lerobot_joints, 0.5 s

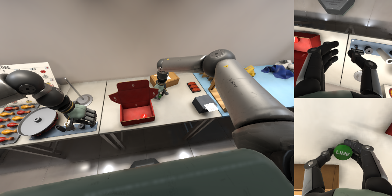R joints 92 19 -124 65 -59 16 28, 639 -192 20, 0 1 -100, -37 93 1, 49, tips 0 -34 145, 23 11 147, 0 32 147, -23 28 147. L joints 100 67 -102 127 -77 5 62, 413 274 151, 1 -16 -99, -3 99 -16, 24, tips 0 22 145, 23 -20 147, 0 -20 147, -23 -20 147. Torso joints 746. Base. Head -9 52. Camera 130 -10 666, 61 -9 -79, -15 -99 0
{"right_j1.pos": 92.4, "right_j2.pos": 18.7, "right_j3.pos": -124.3, "right_j4.pos": 64.6, "right_j5.pos": -59.1, "right_j6.pos": 15.8, "right_j7.pos": 28.0, "right_grip.pos": 39, "right_thumb_x.pos": 0.0, "right_thumb_y.pos": -34.5, "right_thumb_z.pos": 145.1, "right_index_x.pos": 23.0, "right_index_y.pos": 11.3, "right_index_z.pos": 147.0, "right_middle_x.pos": 0.0, "right_middle_y.pos": 31.8, "right_middle_z.pos": 146.8, "right_ring_x.pos": -23.0, "right_ring_y.pos": 28.3, "right_ring_z.pos": 146.9, "left_j1.pos": 99.9, "left_j2.pos": 67.2, "left_j3.pos": -102.2, "left_j4.pos": 127.1, "left_j5.pos": -77.0, "left_j6.pos": 5.4, "left_j7.pos": 61.9, "left_grip.pos": 19, "left_thumb_x.pos": 0.0, "left_thumb_y.pos": 21.7, "left_thumb_z.pos": 145.0, "left_index_x.pos": 23.0, "left_index_y.pos": -19.7, "left_index_z.pos": 146.6, "left_middle_x.pos": 0.0, "left_middle_y.pos": -19.9, "left_middle_z.pos": 146.9, "left_ring_x.pos": -23.0, "left_ring_y.pos": -19.9, "left_ring_z.pos": 146.5, "t1.pos": 746.1, "forward.pos": 0.0, "left.pos": 0.0, "turn_left.pos": 0.0, "pan.pos": -8.6, "tilt.pos": 51.6}

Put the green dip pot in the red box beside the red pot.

{"right_j1.pos": 92.6, "right_j2.pos": 18.8, "right_j3.pos": -124.2, "right_j4.pos": 64.8, "right_j5.pos": -59.3, "right_j6.pos": 15.9, "right_j7.pos": 28.0, "right_grip.pos": 25, "right_thumb_x.pos": 0.0, "right_thumb_y.pos": -29.5, "right_thumb_z.pos": 144.1, "right_index_x.pos": 23.0, "right_index_y.pos": 6.5, "right_index_z.pos": 145.4, "right_middle_x.pos": 0.0, "right_middle_y.pos": 29.8, "right_middle_z.pos": 145.8, "right_ring_x.pos": -23.0, "right_ring_y.pos": 25.3, "right_ring_z.pos": 145.9, "left_j1.pos": 99.9, "left_j2.pos": 67.2, "left_j3.pos": -102.2, "left_j4.pos": 127.1, "left_j5.pos": -77.0, "left_j6.pos": 5.4, "left_j7.pos": 61.9, "left_grip.pos": 19, "left_thumb_x.pos": 0.0, "left_thumb_y.pos": 21.0, "left_thumb_z.pos": 145.0, "left_index_x.pos": 23.0, "left_index_y.pos": -19.9, "left_index_z.pos": 146.6, "left_middle_x.pos": 0.0, "left_middle_y.pos": -19.6, "left_middle_z.pos": 146.8, "left_ring_x.pos": -23.0, "left_ring_y.pos": -19.6, "left_ring_z.pos": 146.7, "t1.pos": 746.1, "forward.pos": 0.1, "left.pos": 0.1, "turn_left.pos": 0.0, "pan.pos": -8.5, "tilt.pos": 51.7}
